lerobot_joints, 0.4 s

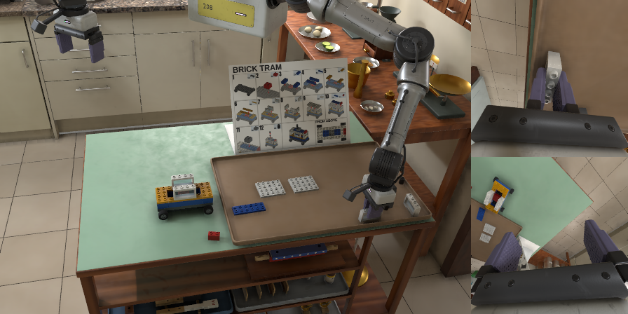R joints 99 28 -88 82 97 -98 54, 593 -140 437, 0 0 -100, 0 -100 0, 94. L joints 36 80 -78 79 88 -48 -49, 341 633 40, 0 0 -100, -74 -67 0, 14. Torso joints 469. Base. Camera 1385 711 958, -71 -36 -61, -47 88 4
{"right_j1.pos": 99.3, "right_j2.pos": 28.1, "right_j3.pos": -88.0, "right_j4.pos": 81.9, "right_j5.pos": 97.3, "right_j6.pos": -97.5, "right_j7.pos": 54.4, "right_grip.pos": 100, "left_j1.pos": 35.9, "left_j2.pos": 79.8, "left_j3.pos": -77.9, "left_j4.pos": 79.4, "left_j5.pos": 88.1, "left_j6.pos": -47.9, "left_j7.pos": -48.7, "left_grip.pos": 15, "t1.pos": 468.7, "forward.pos": 0.0, "left.pos": 0.0, "turn_left.pos": 0.0}

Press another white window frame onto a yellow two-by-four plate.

{"right_j1.pos": 99.3, "right_j2.pos": 28.1, "right_j3.pos": -88.0, "right_j4.pos": 81.9, "right_j5.pos": 97.2, "right_j6.pos": -97.5, "right_j7.pos": 54.4, "right_grip.pos": 100, "left_j1.pos": 37.2, "left_j2.pos": 81.4, "left_j3.pos": -77.0, "left_j4.pos": 83.4, "left_j5.pos": 86.4, "left_j6.pos": -50.3, "left_j7.pos": -43.1, "left_grip.pos": 0, "t1.pos": 468.8, "forward.pos": 0.0, "left.pos": 0.0, "turn_left.pos": 0.0}
